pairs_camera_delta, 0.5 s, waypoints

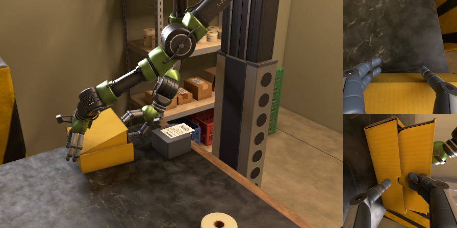R -179 62 1436, -84 50 -22, -32 -77 -55, 36, tips 0 -27 146, 12 26 146, -12 26 146. L -368 133 1320, -36 90 24, -36 -37 86, 80, tips 0 49 145, 12 -48 147, -12 -48 147. Base. Camera 1612, 0 -90 -44

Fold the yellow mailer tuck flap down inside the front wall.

R: position x=+1 y=+7 z=+3 rotation rx=+0.4 ry=+0.4 rz=-0.9 grip=+1 thumb thumb_x=+0 thumb_y=+0 thumb_z=+0 index index_x=+0 index_y=+0 index_z=+0 middle middle_x=+0 middle_y=+0 middle_z=+0 | L: position x=+1 y=+1 z=+1 rotation rx=+0.0 ry=+0.2 rz=+0.1 grip=+1 thumb thumb_x=+0 thumb_y=+1 thumb_z=+0 middle middle_x=+0 middle_y=+1 middle_z=+0
